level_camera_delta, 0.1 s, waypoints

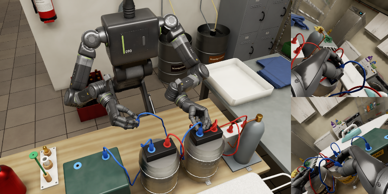R -63 680 618, 91 36 -19, -20 0 -98, 11, tips 13 32 124, 24 59 125, 6 58 125, -10 43 56, -22 42 51. L 196 703 595, -8 18 -98, -100 3 9, 8, tips 13 -37 124, 24 -60 126, 5 -60 125, -10 -43 56, -22 -42 51. Base. Camera 1002, -2 67 75, 100 3 0

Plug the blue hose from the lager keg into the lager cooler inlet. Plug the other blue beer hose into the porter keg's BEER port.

R500500500500500500489t502516495i498493498m499490495r500500500l500500500 L501505499499500501492t502503499i499496498m501496499r501504505l501502506 B500500500
